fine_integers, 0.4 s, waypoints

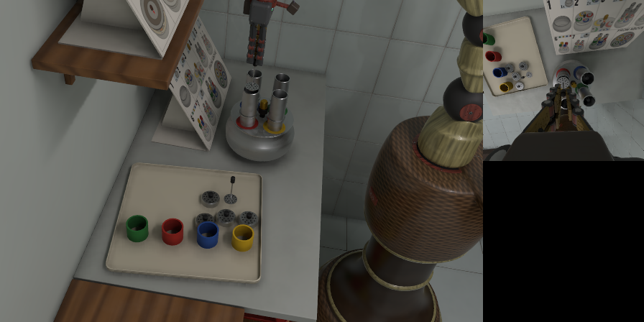R 583 -207 363, 0 0 -100, -36 -93 0, 10. Camera 883 1023 1168, -17 -70 -69, -98 15 9
58258,-20725,36330,30865,-5768,11,1016

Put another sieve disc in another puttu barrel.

58286,-20799,32292,30869,-5767,8,0
